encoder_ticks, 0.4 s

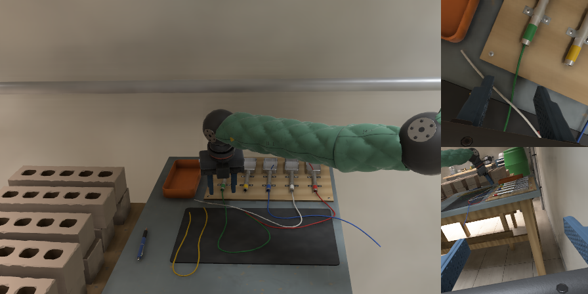R joints -26 13 -11 121 88 -41 100, 474 -50 931, 56 83 -7, 83 -56 -3, 110. L joints 29 46 -13 55 59 -73 133, 816 764 867, 27 -14 -95, -47 -88 0, 48. Torso joints 902. Camera -308 1452 1544, 79 -48 -39, -54 -84 -5
1752,2198,1924,3424,3047,1586,3185,110,2377,2572,1898,2679,2723,1219,3566,48,902

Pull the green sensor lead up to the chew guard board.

1752,2198,1925,3423,3047,1586,3185,110,2342,2599,1888,2697,2717,1192,3536,14,902
